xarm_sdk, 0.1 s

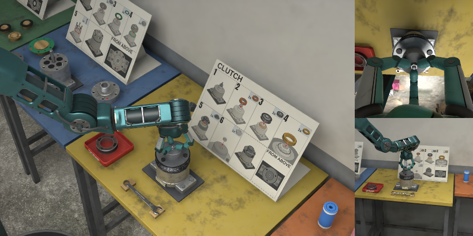R 569 44 967, 1 0 -100, 15 -99 1, 17, tips 0 -17 136, 15 9 136, -14 8 136. Camera 442 -976 2177, 10 69 -72, 99 -14 0
arm.set_servo_cartesian([569.2, 44.1, 967.0, 179.7, -0.3, 8.6])
arm.set_gripper_position(100)
arm.move_thumb(0.0, -17.3, 135.7)
arm.move_index(14.7, 8.5, 136.0)
arm.move_middle(-14.4, 8.3, 135.7)

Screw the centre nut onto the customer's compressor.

arm.set_servo_cartesian([570.2, 44.1, 967.9, 179.7, -0.1, 34.8])
arm.set_gripper_position(103)
arm.move_thumb(0.0, -17.0, 135.7)
arm.move_index(15.3, 9.2, 136.1)
arm.move_middle(-14.4, 8.3, 135.8)
